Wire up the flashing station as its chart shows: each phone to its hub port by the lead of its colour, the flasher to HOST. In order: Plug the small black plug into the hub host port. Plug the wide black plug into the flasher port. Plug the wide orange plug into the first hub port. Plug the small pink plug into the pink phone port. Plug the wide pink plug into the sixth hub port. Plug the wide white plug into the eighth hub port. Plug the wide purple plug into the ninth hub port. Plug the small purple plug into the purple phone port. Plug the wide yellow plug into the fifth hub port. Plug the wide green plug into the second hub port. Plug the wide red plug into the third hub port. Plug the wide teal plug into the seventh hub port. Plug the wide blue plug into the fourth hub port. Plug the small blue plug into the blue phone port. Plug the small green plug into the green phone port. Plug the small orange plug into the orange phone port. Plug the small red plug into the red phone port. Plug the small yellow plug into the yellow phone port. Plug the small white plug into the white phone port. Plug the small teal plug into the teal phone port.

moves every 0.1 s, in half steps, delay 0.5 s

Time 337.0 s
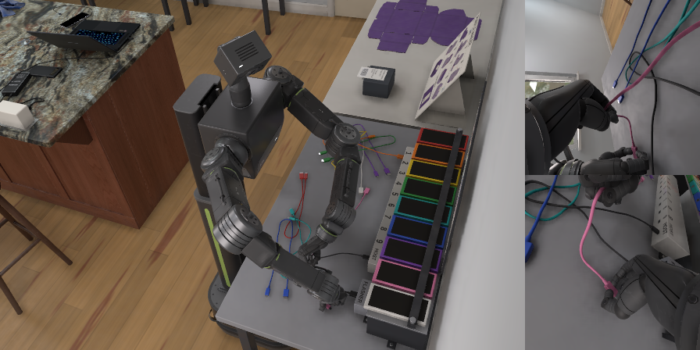C545 R508839446480596482557527578002t516528591i515548591m505537556r492533551l482533546e456737445 L498823468498582443600500497000t513447583i521479577m505462553r491464547l481465543e533781563

L503514510508500499500t502509505i496478515m500502503r500500502
L504520514513500500500t499533512i493461518m500501507r500503505l502503504
L504522514516500500500t499543511i493453517m500501508r500502507l501502506
L504522514516500500500t502547507i494455513m500500508r500502506l501501506
Rr499501499l500501500 L504522514516500500500t502527500i497475502l500499503
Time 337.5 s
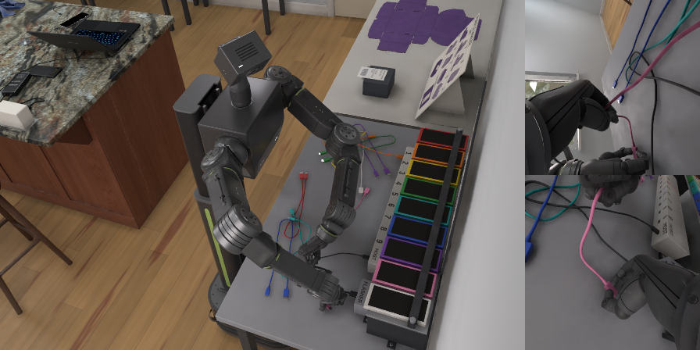C545 R508839446480596482557527578002t516528591i515548592m505537554r492534549l482533544e456737445 L499824468498582443600500497000t513447583i521478577m505462553r491464547l481465543e533781563

L504522514514498498500t500509499i499491500m500500502r500500502l501500501
L504520514514498498500t501500500l501500501
L503514512
L501506508506500499500
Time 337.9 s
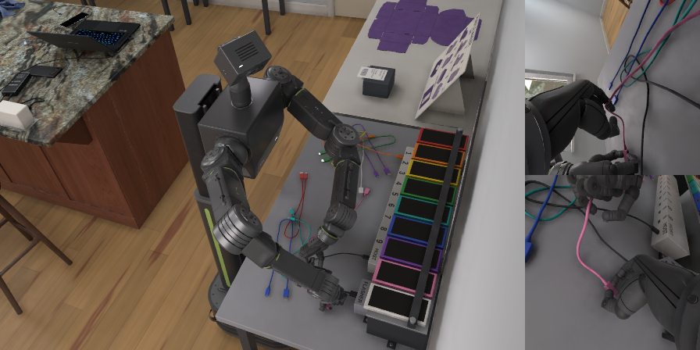C545 R508839446480596482557527578003t516528591i515548592m505538553r492534548l482534543e456737445 L499828470498587450600500496023t511485595i514436595m505464561r492466554l482468548e532781562

hold
R499500502499500502500
hold
hold
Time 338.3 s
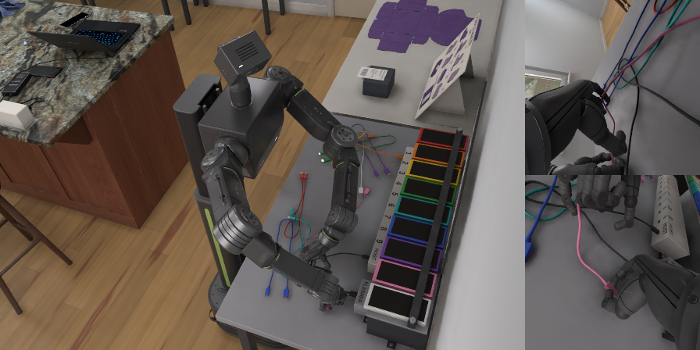C545 R508839446480596482557527578003t516528591i515548592m505538553r491535547l482535543e456737445 L500831472499590457600500497037t512494595i513427595m505464563r492466555l482467550e531781561

hold
hold
hold
hold
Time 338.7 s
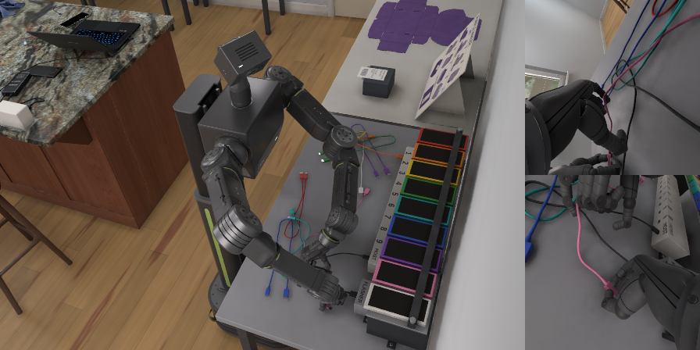C545 R508839446480596482557527578002t516528591i515548592m505538553r491535547l482535543e457737445 L500832472499591458600500497036t512494595i513427595m505464563r492466555l482467550e531781561

hold
L500496503
L501482508
L504464514500496500500
L510444526500492500500e540470527
L515432540500486500500
L529432566500474500500
L538440591500464500500
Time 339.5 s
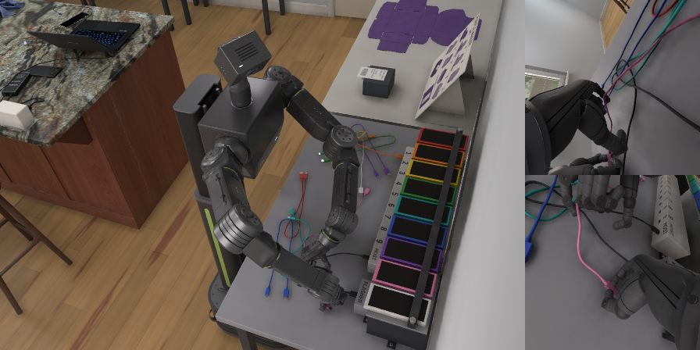C545 R508839446480596482556527578002t516528591i515548592m505538553r491535547l482535543e457737445 L500831473499591458600500497036t512494595i513427595m505464563r492466555l482467550e531781561

L546450607500456503500
L544458609500456503500e573460618
L537466592500462503500
L527476569502472501500
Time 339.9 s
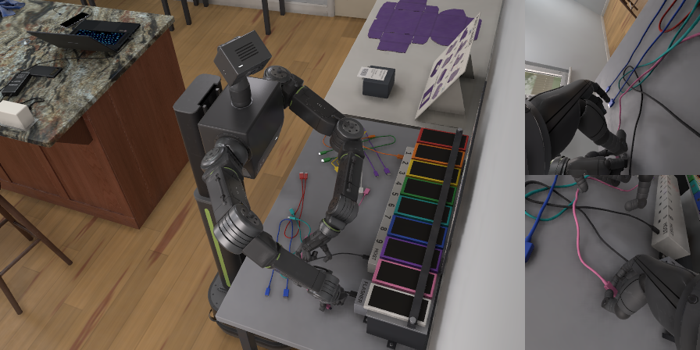C545 R508839446480596482556527578002t516528591i515548592m505538553r491535547l482535543e457737445 L503821478503590457600499505036t512494595i513427595m505464563r492466555l482467550e540776568

L515486542502482501500
Rt501525480i506477480r500501500
hold
hold
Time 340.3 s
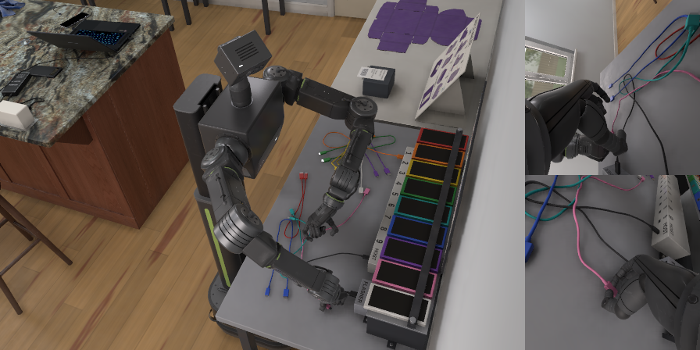C545 R508839446479596482556527578002t516528591i515548592m505538553r491535547l482535543e457737445 L511814495513590459596500529036t512494595i513427595m505464563r492466555l482467550e553770587

hold
hold
hold
R499482504502498497500 L506496515498490499500t500497497i500505496
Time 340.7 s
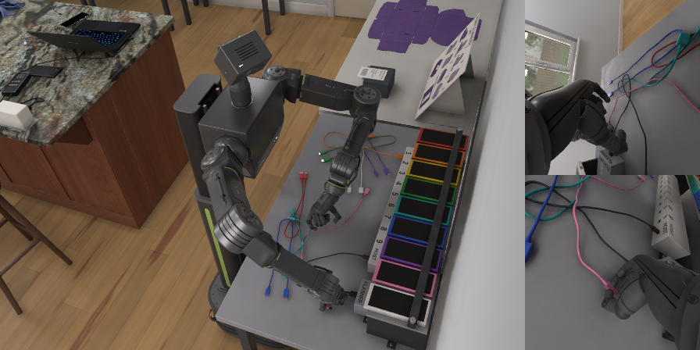C545 R508839446480596482557527578002t515528591i515549592m505538553r491536547l482535543e457737445 L513812500516591460593500536036t512494595i513427595m505464563r492466555l482467550e555767592

R501460506506496492500 L517496531498476499500t501490496i501510496
R508436509508492486500 L533494559497454498500t501489496i501511497
R513426516506488482500t504524481 L547492583497434498500t501492499i500505500
R515438517506486482500 L558490601496418499500t501493498i501507498m500500499r500500499l500500499
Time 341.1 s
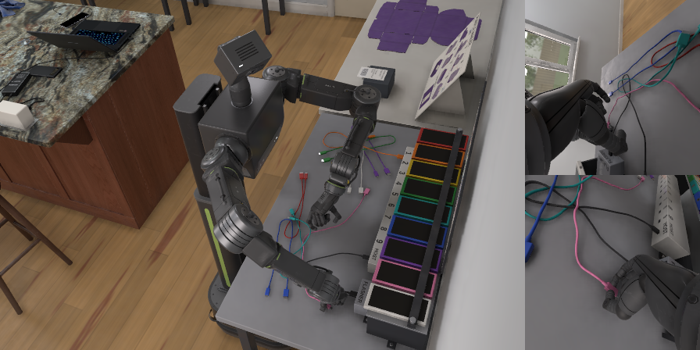C545 R508839446480596481557527578002t514528591i515549592m505538553r491536547l482535543e457737445 L513812500515591461593500536036t512494595i513427595m505464563r492466555l482467550e555767592

R513452516508488483500 L563490611494406498500t500501500i500502500m500500499r500501500
R521456519508484483500 L569492613495400496500t500500499i500503500m499500500r500501500
R531452525506480479500 L569492613497398495500t500500501m500500501r500500501
R541454532506476477500 L569494610497398495500t500497500i500501500l500500501
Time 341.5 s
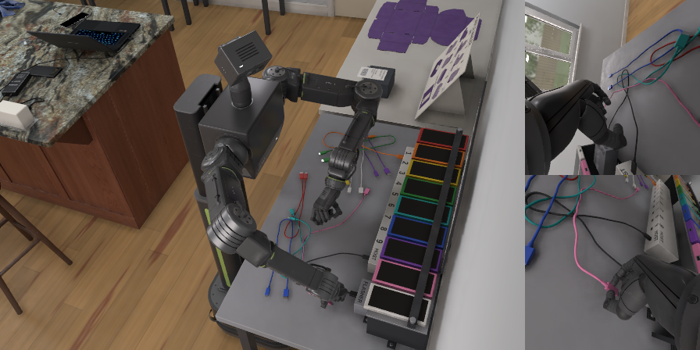C545 R510831447487598484555520581002t513529591i515549592m505538553r491536547l482535543e451734444 L518811507525590464583499556021t513484591i514438592m505464563r492466556l482467550e557765602

R546462536506476477500 L567498606498398493500t501491498i502510496m500500499r500499499l500500499e492504552
R539474531508482481500 L561504597501404493500t500499500i500500499m500500499r500499500l500500501e505462527
R530486523510486485500 L554506586501410493500i500498500e517380485
R530488523507488485500 L551508581503414492500i499495502m500500501l500500501e516298444
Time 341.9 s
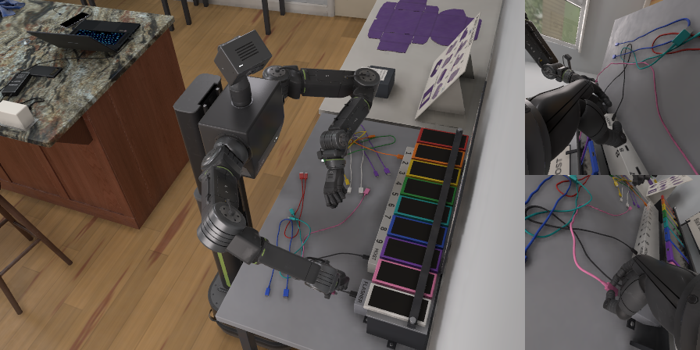C545 R514823450498599488549512586002t513529591i515549592m505538553r491536547l482535543e446734444 L530810526542589481543500591018t514482590i514441592m505464562r492467555l482467550e557769621

R541484532502484484500 L554506583503414492500e493260408
R546480536497482485500 L558504581506420492500r500501500e471286404
R540480534497484488500 L551500571506432492500e467348423
R536482526497488490500 L537498550505452494500e472410445
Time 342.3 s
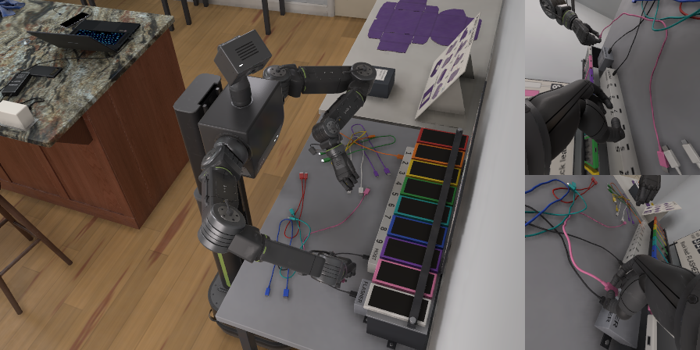C545 R521818455511599492540503592002t513529591i515549592m505538553r491536547l482535543e447735444 L540811543548588505489501599013t514479590i515443590m505464562r492466555l482467550e557765627

R540482517497490490500 Le483454466
R546488506498492493500e545496510 L507498513
R547496496499494494500e550500511
R539500492e544506509
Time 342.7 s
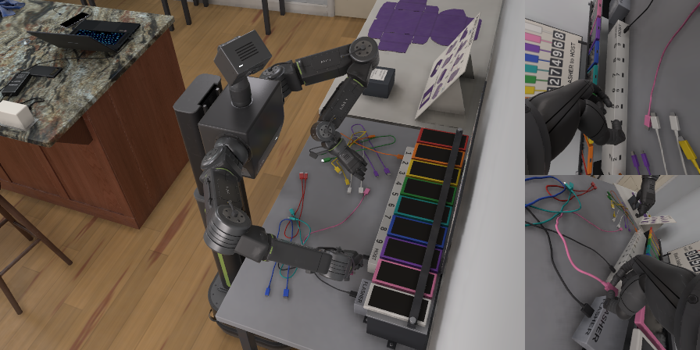C545 R528816460519598494531500595002t513529591i515549592m505538553r491536547l482535543e451735444 L548812556544586526448501585015t514480591i514441591m505464563r492466556l482467550e556731614

R522502495 L500500503
R510500497
hold
hold
